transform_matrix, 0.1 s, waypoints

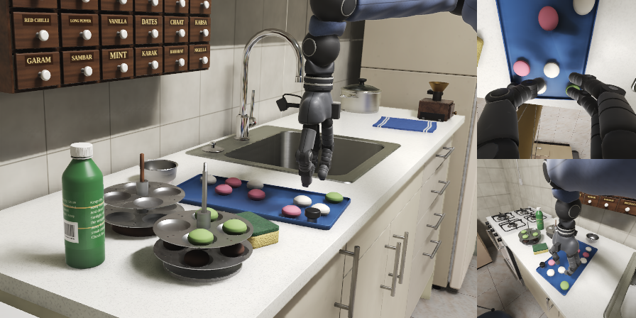R 432 -533 987, 0 1 -100, -34 -94 -1, 43, tips 0 -33 176, 15 32 178, -15 32 178. Camera 501 608 1307, 7 -96 -25, -100 -9 4
matrix: 0.942 -0.336 0.001 0.432 -0.336 -0.942 0.006 -0.533 -0.001 -0.006 -1.000 0.987; gripper: 0.043; thumb: 0.000 -0.033 0.176; index: 0.015 0.032 0.178; middle: -0.015 0.032 0.178

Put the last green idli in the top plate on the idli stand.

matrix: 0.945 -0.327 -0.004 0.413 -0.327 -0.945 0.002 -0.544 -0.004 0.000 -1.000 0.987; thumb: 0.000 -0.034 0.176
